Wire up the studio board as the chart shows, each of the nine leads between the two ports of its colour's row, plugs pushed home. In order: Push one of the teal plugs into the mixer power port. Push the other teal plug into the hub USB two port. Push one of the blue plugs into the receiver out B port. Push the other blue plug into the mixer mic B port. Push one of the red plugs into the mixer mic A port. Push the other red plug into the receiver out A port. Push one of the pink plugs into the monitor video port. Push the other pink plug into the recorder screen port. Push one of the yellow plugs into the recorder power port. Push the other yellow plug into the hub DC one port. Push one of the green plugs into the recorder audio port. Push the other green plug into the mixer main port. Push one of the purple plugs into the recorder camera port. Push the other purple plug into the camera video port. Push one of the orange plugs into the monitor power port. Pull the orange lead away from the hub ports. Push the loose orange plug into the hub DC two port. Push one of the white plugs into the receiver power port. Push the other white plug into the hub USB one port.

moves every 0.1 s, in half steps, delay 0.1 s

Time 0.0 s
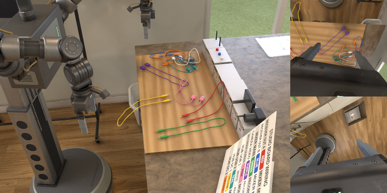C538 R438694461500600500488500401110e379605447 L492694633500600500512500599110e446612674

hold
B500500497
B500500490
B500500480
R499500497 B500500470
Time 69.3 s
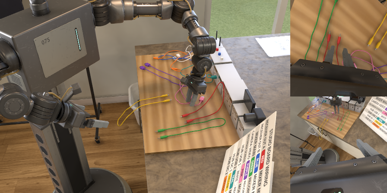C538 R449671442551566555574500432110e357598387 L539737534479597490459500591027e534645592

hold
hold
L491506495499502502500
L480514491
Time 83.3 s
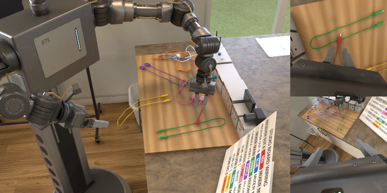C538 R449671441551566555574500432110e357598387 L550737524491597477406500534027e533650592

hold
hold
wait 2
L499500502
L499500502
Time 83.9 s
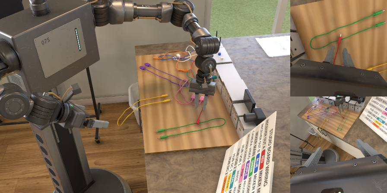C538 R449671441551566555574500432110e357598387 L550737524492597477406500533027e533650592

L499500502
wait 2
L498500499500500500494
L496502488
L490504475503500499500
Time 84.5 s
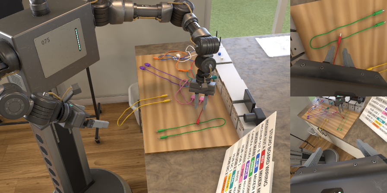C538 R449671441551566555574500432110e357598387 L550737524492597477406500533027e533650592

L485508465503498499495
L483516458503498499500
L484526462503498499500
L487536470503500499500
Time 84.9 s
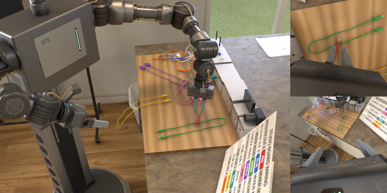C538 R449671441551566555574500432110e357598387 L547740516492597479405500533020e534653585

L491544482
L494550492
L499544497
L500536500
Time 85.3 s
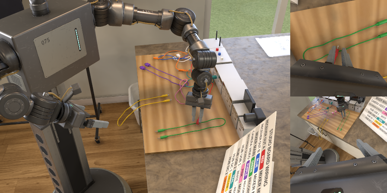C538 R449671441551566555574500432110e357598387 L545749513493598480405499533020e533658580

L500524500
L499514502
L503504510
L507502517
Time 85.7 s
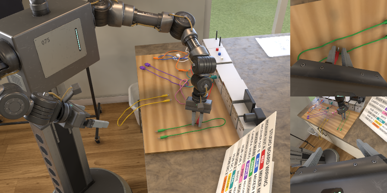C538 R449671441551566555574500432110e357598387 L545754513493598480405500533020e533660580

L508502524
L510502527
hold
L502502511
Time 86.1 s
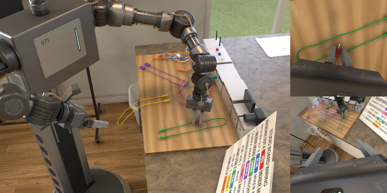C538 R449671441551566555574500432110e357598387 L547754517493598479405500532020e533659583

hold
L501502504503500499494
hold
hold
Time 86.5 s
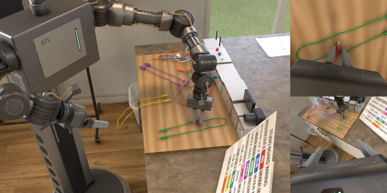C538 R449671441551566555574500432110e357598387 L547754517493598480405500532020e533659583

hold
hold
hold
L503502503500500500495
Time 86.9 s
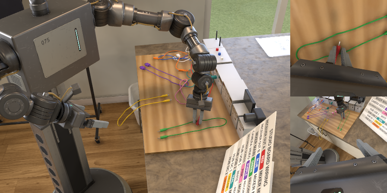C538 R449671441551566555574500432110e357598387 L546754517493598480405500532014e533659583

hold
L504502501500500500497
hold
L504502501501500498497
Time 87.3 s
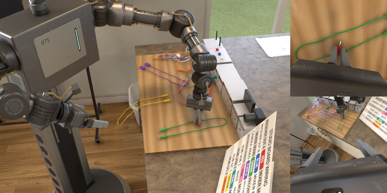C538 R449671441551566555574500432110e357598387 L546754518493598480405499532011e533659583

L504502501501500498497
L504502501501500498497
L504502501500500500497
L504502501500500500497
L502502501501500498497
L502502501501500498504
hold
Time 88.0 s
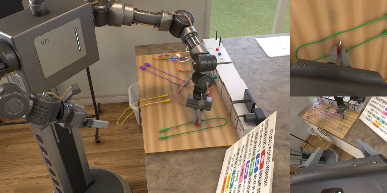C538 R449671441551566555574500432110e357598387 L546754518493598480405499532011e533659583

hold
L502496494
L498492487
L493484478
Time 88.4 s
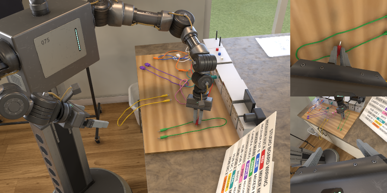C538 R449671441551566555574500432110e357598387 L546753516493598480405500532011e533659582

L490476473
L490470469
L488470468
L489470471
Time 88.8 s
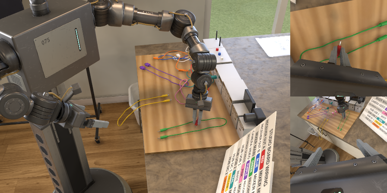C538 R449671441551566555574500432110e357598387 L544748511493598480405500532011e533657578

L493470476
L496472488
L499466497
L500448511500496500500
